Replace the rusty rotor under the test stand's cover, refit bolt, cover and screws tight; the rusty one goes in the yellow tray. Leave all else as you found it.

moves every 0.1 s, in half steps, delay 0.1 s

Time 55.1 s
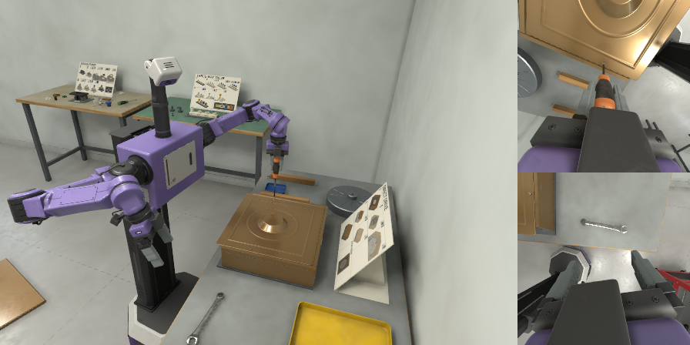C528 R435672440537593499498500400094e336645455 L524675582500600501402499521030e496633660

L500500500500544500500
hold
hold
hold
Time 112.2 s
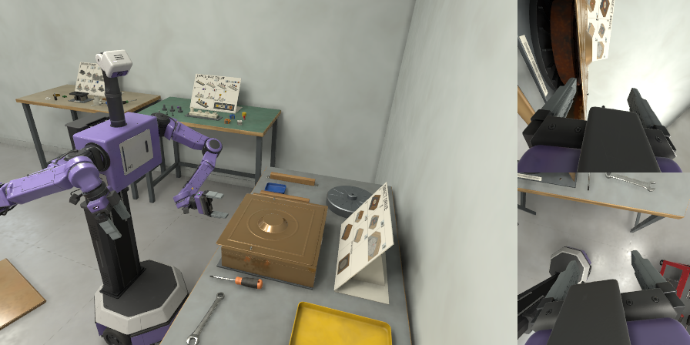C528 R394673468537593503508500400094e295651472 L468707551591488461486401496094e444681647

L463548513492484521500e484526471
L470538511494486517500
L477530508497490514500
L484520506
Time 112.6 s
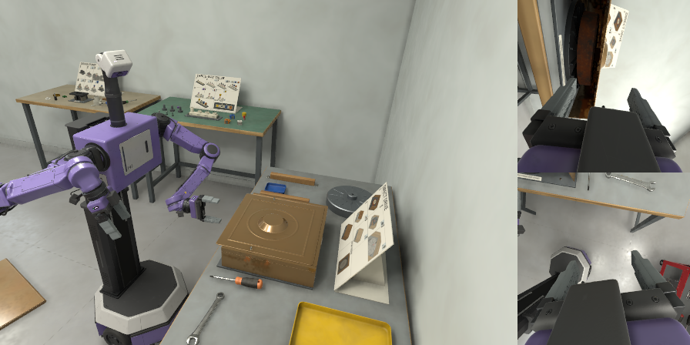C528 R394673468537593503508500400094e295651472 L462715553595497470497400499094e442686642

L491510502500496506500
hold
hold
hold
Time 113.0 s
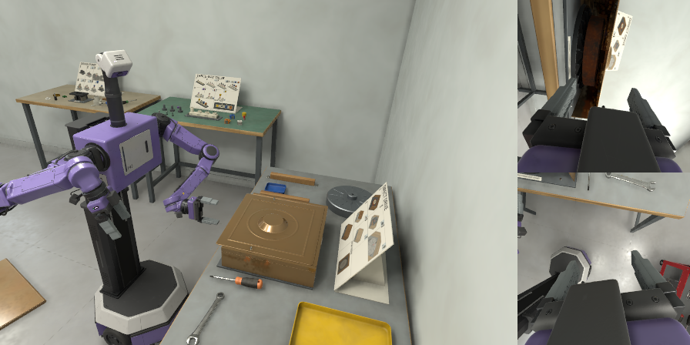C528 R394673468537593503508500400094e295651472 L461716553596500472500400500094e441687641

L507500499500500500460
L516502496500500500460
L532502490500500500460
L544502486500500500460
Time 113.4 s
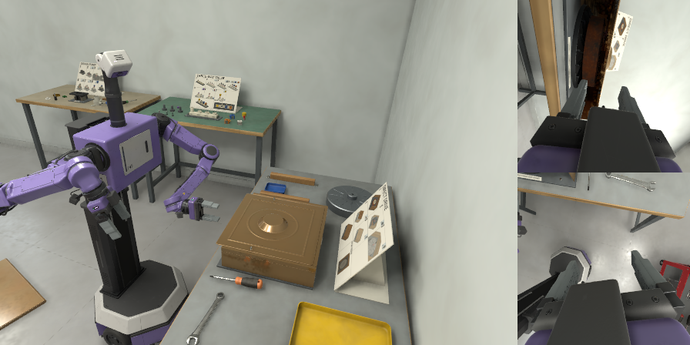C528 R394673468538593503508500400094e295651472 L463717553596500472500400500048e441687640

L559500481
L569500480
L573500479
L570500479499500501500
